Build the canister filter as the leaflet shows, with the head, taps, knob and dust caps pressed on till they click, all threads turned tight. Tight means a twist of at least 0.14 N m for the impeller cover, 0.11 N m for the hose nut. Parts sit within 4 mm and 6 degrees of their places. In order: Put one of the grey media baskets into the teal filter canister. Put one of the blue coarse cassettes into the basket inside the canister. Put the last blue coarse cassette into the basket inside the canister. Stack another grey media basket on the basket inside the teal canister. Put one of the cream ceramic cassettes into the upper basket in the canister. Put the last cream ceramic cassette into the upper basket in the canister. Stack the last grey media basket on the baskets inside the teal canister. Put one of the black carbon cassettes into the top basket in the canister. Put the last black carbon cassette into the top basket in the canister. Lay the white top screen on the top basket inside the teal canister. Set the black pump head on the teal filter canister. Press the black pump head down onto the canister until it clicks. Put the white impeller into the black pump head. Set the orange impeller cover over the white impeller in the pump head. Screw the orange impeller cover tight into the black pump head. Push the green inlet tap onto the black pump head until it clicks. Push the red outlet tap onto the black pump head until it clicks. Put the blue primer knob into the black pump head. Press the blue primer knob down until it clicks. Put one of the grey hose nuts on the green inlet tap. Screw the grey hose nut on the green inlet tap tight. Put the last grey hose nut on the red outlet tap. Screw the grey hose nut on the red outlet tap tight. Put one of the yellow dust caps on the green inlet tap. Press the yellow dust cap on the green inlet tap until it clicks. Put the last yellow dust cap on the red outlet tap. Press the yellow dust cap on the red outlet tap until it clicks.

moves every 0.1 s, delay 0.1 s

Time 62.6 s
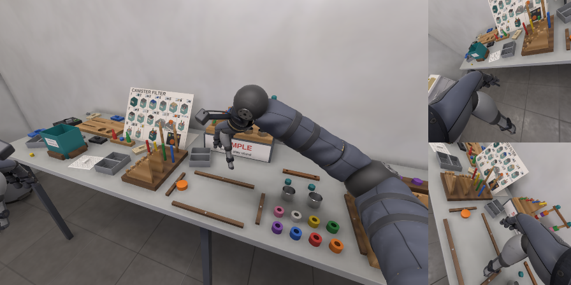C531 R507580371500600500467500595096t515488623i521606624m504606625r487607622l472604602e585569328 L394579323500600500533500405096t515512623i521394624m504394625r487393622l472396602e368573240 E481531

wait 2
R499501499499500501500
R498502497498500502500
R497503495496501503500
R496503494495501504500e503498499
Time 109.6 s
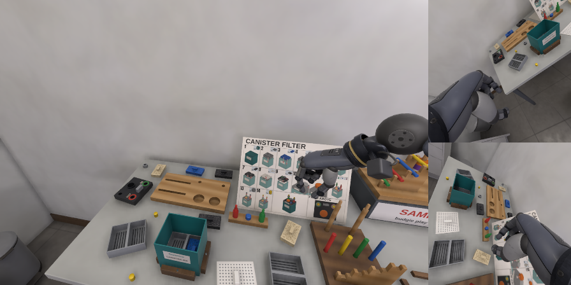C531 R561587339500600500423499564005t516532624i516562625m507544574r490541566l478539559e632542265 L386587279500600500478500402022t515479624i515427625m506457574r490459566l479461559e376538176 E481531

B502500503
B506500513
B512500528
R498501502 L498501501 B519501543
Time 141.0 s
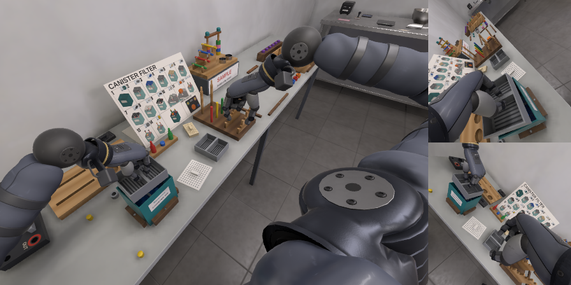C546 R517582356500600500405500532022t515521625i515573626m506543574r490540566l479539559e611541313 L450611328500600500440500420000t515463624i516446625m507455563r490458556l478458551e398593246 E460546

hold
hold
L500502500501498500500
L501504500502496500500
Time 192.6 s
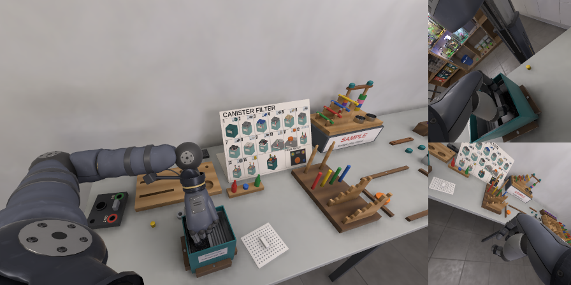C539 R624585251500600500503500600005t515532625i515561626m507544574r490540566l479539560e610541149 L489630313503600501473500596014t516474624i515434625m507455563r490457556l478459551e407582327 E533539

L500501500501500500500
hold
hold
L500500500500500500500
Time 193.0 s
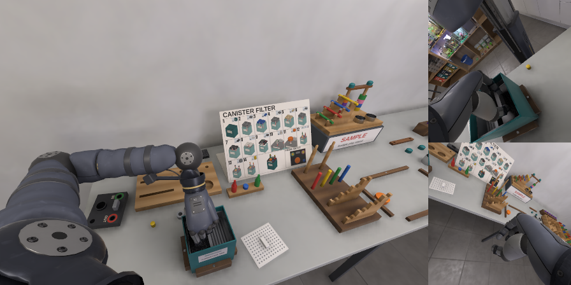C539 R624585251500600500503500600005t515532625i515561626m507544574r490540566l479539560e610541149 L489630313503600501473499596014t516474624i515434625m507455563r490457556l478459551e407582327 E533539

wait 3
Lt500489498i501509498
Lt500496499i500504499
Lt500501500i500499500
L500498501t500502500i500498500
L500489500t500503500i500497500
L500477501t500504500i500496500
L500468507500497500500t500503500i500495500m500501504r500500503l500500502
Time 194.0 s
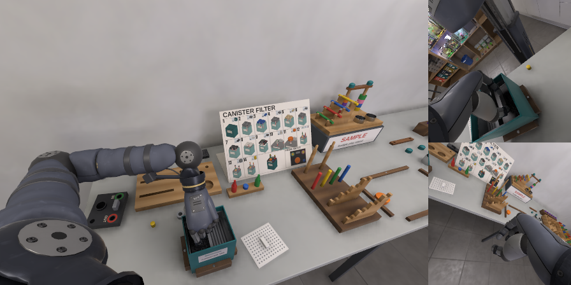C539 R624585251500600500503500600005t515532625i515561626m507544574r490540566l479539560e610541149 L489626313503600502473499596019t516477625i515432625m507455563r490457556l478459551e407581327 E533539

L499467515500493500500m500502507r500501504l500501503
L498482530500487499500t499500500m500502508r500502507l501502506
L497500543501482498500m500500506
L496509549501479498500m499499504r500500504l500500503
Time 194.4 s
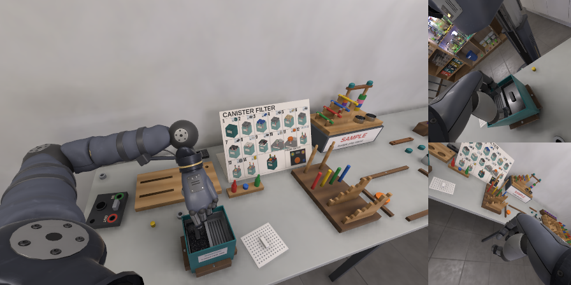C539 R624585251500600500503500600005t515532625i515561626m507544574r490540566l479539560e610541149 L488616323504600503459499591022t515479625i515427625m507457570r490459561l478460555e404576327 E533539

L496510550501479498500m499499503r500500502l500500502
L497510550502479498500r500500502l500500502
L498510549502479498500m500500501l501501502
L497509548502478498500r500500502
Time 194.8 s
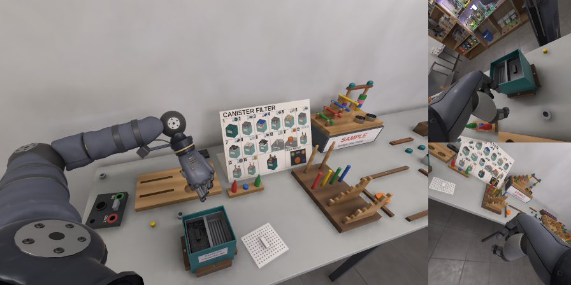C539 R624585251500600500503500600005t515532625i515561626m507544574r490540566l479539560e610541149 L487620345505600506432500574022t515479625i515427626m506456574r490459565l478461558e402575325 E533539

L497509549503479498500
L497510549503479499500
L498510549503479499500
L498509549503479499500e508503506
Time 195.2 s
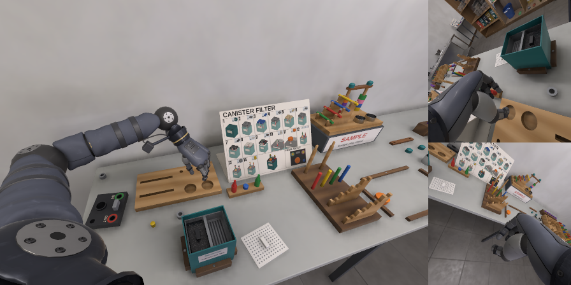C539 R624585251500600500503500600005t515532625i515561626m507544574r490540566l479539560e610541149 L486625367505599510412500548022t515479625i515427626m506457574r490459566l479461559e404577326 E533539

L498509549503479499500
L498509549503479499500
L498509548503479499500
L499509549503478500500
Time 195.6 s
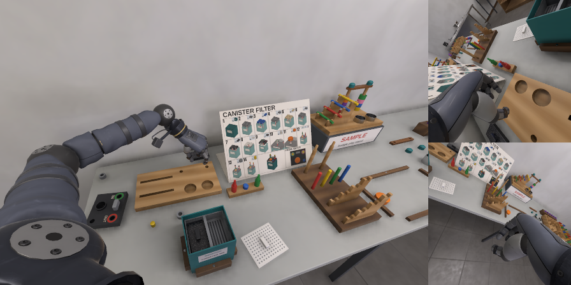C539 R624585251500600500503500600005t515532625i515561626m507544574r490540566l479539560e610541149 L484629388503599514402500518022t515479625i515427626m506457574r490459566l479461559e410580330 E533539

L499510549503478500500
L499509549504479500500
L499510547503480501500
L499514541503482501500
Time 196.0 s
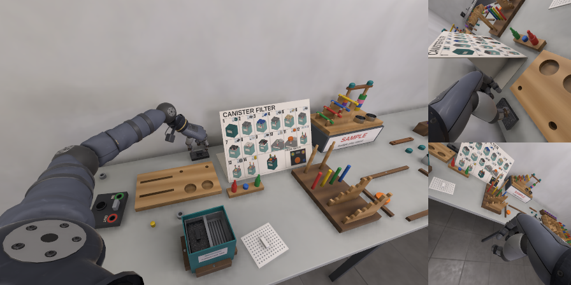C539 R624585251500600500503500600005t515532625i515561626m507544574r490540566l479539560e610541149 L483633410497598518401500486022t515479625i515427626m506457574r490459566l479461559e420583335 E533539

L500519532503486500500
L501522518502492500500
L501521506
L501513501
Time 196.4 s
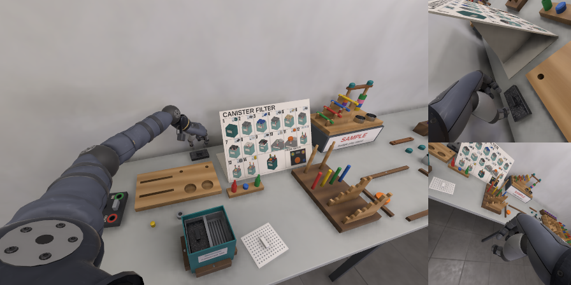C539 R624585251500600500503500600005t515532625i515561626m507544574r490540566l479539560e610541149 L482641421494598519405500469022t515479625i515427626m506457574r490459566l479461559e428587337 E533539

L501504500
hold
hold
L500506500t500504500i500497500
